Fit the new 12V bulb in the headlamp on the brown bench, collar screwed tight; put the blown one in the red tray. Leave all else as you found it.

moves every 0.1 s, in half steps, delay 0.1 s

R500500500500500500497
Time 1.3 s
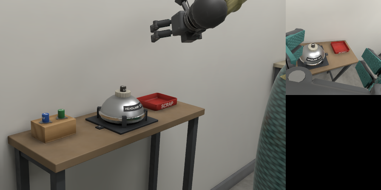C516 R522529525469538587594501533112e629460541

R493508508491502504500
R481522524479508508494
R464538544463514514500
R452554559449520518494
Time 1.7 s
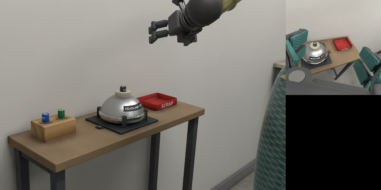C516 R518534530471549582596511527104e627465549

R445562567440528520500
R441566573436534519494
R440566572435538516500
R440566572438542513494e467594584
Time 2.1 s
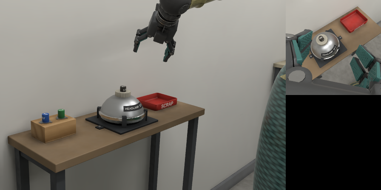C516 R505548545481580557595529491092e621482569

R440566572440546507500
R440566572441548504495
R443562567446546499500
R449558562454544495500
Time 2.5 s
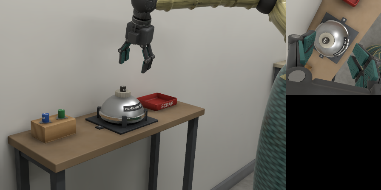C516 R492562561493598521583517447080e612502582

R458546550464536494500
R472532533474526495500
R485514516486514498500
R494504505
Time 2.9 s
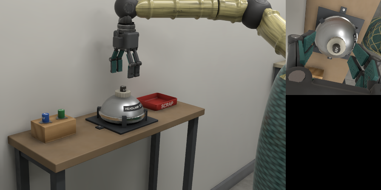C516 R485570569500600500570500428080e605513586

R500500500500500500500
R501498498
hold
R500508492e499508504
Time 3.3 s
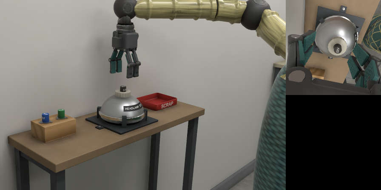C516 R485570569500600500570500428080e605513586

R499522483
R499538475
R499550468
R501550473
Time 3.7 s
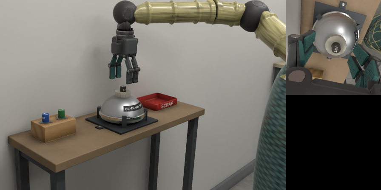C516 R485577564500600500570500428080e603516587

R500542487
R501532498
R500522500
R500512500
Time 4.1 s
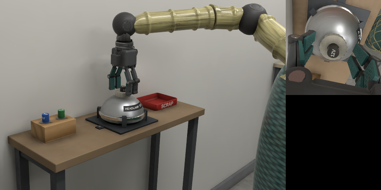C516 R485585563500600500570500428080e603518588

hold
hold
R500500500500500500465
hold
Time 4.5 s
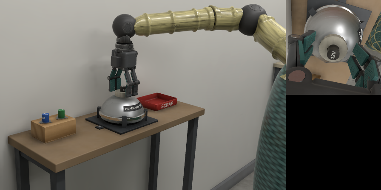C516 R485586563500600500570500428077e603519588

hold
hold
hold
hold
R501498498500490500500
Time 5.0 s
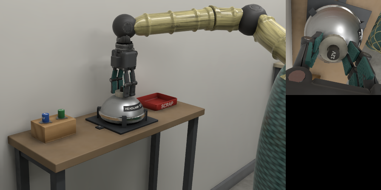C516 R485586563500600500570500428054e603519588

R501498498500476500500
R501498498500454500500e499520510
R501498498500434500500
R501498498500416500500
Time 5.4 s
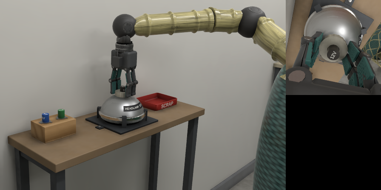C516 R485586563500600500589500455054e603522590

R501498498501406498500
R501498498501402498500e496534513
R501498498499400498500
R501498498499400498500
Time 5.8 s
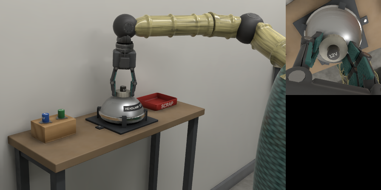C516 R485586563499600500596501527054e602529593

R499498498499400498500
R499498498501400496500
R499498498501400496500e492530506
R499498498501400496500
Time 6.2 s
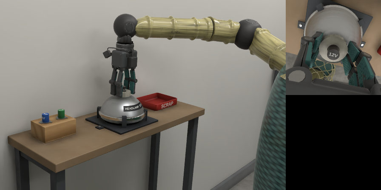C516 R485585563499600499551501586054e602535595

R499498498501400496500
R499498498502400499500
R499498498502400499500
R499498498502400499500e493522502
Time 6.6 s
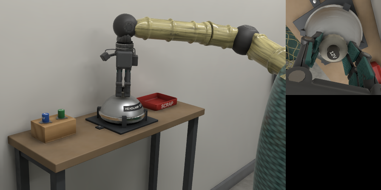C516 R485585563500600498477501597054e601539595

R499498498502400499500
R499498498502398499500
R499498498502400501500
R499498498502400501500e495520503
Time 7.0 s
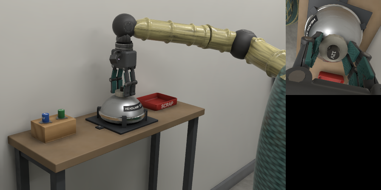C516 R485585563500600499416501554054e600543596

R499498498500400500500
R499498498500400500500
R499498498500400500500
R499496498501400498500e496516501
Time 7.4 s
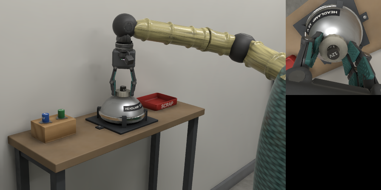C516 R485585563500600500402500480054e599547596

R499496498501400498500
R499496498501400498500
R499496498501402498500
R499496498501418498500e501480496
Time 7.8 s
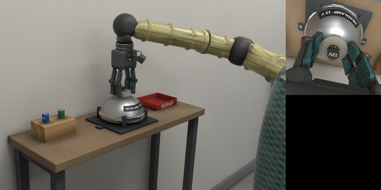C516 R485585563500600500443499418054e599550597

R499496498501438498500
R499498498501462498500
R499498498501482498513
R499498498502492499500
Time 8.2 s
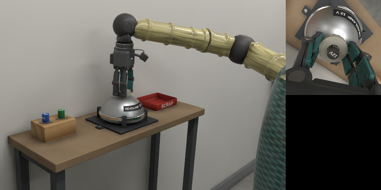C516 R485585563500600499472499404059e599548597

hold
R500500500
R500500500500506500500
R500500500500526500500
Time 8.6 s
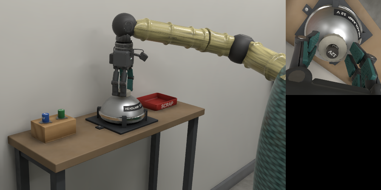C516 R485585563500600500472500404068e598547596

R500500500499550502500
R500498500499574502500
R502498501500594500500
R500500500500600500500
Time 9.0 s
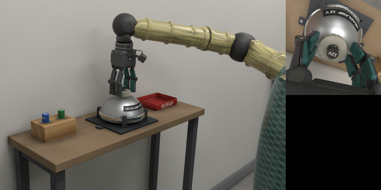C516 R485585563501600500426500432068e599544596

R498500499499602502500
R500500500499602502500
R502498499499602502500
R501498498499602502500
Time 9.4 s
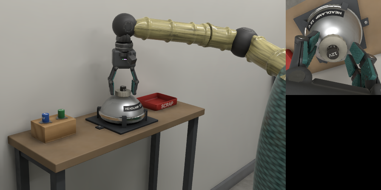C516 R485585563500600499400500504068e600539595

R500500500500602500500e503482497
R500500500500602500500
R500500500500604500500
R500500500499602502500
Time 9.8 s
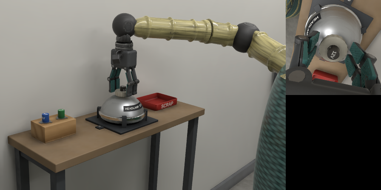C516 R485585563501600499432501574068e601535594

R500498500501602502500
R500500500502602501500e504478493
R501500498500602500500
R500500500499602502500
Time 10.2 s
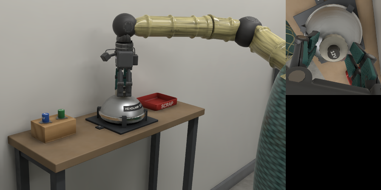C516 R485585562500600500504500600068e602529592

R500498500499602502500
R500498500499602502500
R500500500500602500500
R500498500502602501500e502470486
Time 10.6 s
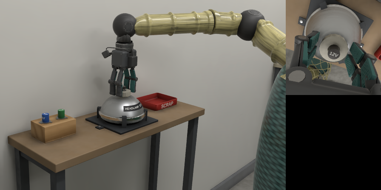C516 R485585563500600499573500568068e602522589

R501498498501602502500
R500500500499602502500
R502500501500600500500
R500498500500584500500
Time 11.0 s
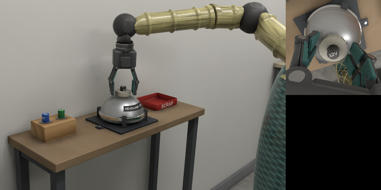C516 R485585563500600500600500497068e603515586

R501498498500562500500
R500500500500538500500
R500500500500518500500
R500500500500506500500
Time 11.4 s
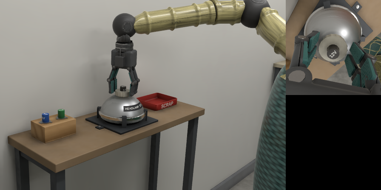C516 R485585563500600500594500465068e603511584

hold
hold
R500498500500500500477
hold
hold
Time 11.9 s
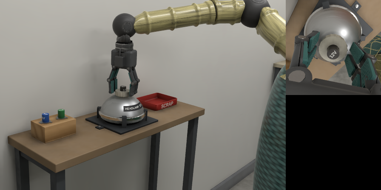C516 R485585563500600500593500464056e603511584

hold
hold
hold
R501500498500476500500
R501500498500448500500
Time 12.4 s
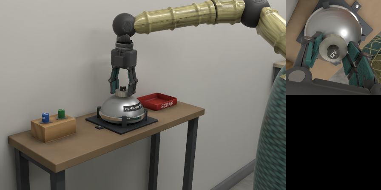C516 R485585563500600500594500467054e603512584

R501500498500424500500
R501500498500406500500e500540523
R501500498501398498500
R501500498501396498500
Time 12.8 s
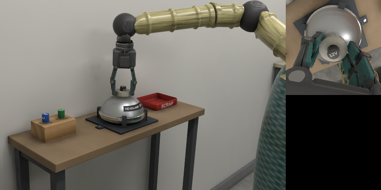C516 R485585563500600500596500527054e603519588

R501500498501396498500
R501500498501398498500
R501500498501398498500
R501500498501398496500e492538512
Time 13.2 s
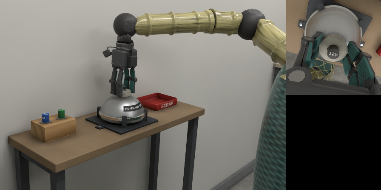C516 R485585563499600499549501587054e603526591

R501500498501398496500
R501498498501396498500
R501498498502396499500
R501498498502398499500
